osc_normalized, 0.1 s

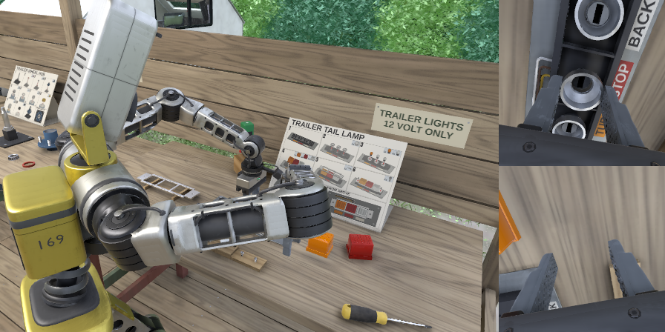R 474 -177 893, 0 0 -100, -91 -42 -1, 54. L 504 66 876, 0 0 -100, -91 -42 0, 41. Base. Camera -74 -746 1514, 51 73 -44, 83 -56 3

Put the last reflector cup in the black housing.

[0.000, 0.000, 0.000, 0.000, 0.000, 0.000, 0.01, 0.005, 0.000, -0.004, 0.000, 0.000, 0.000, 0.44, 0.000, 0.000, 0.000]
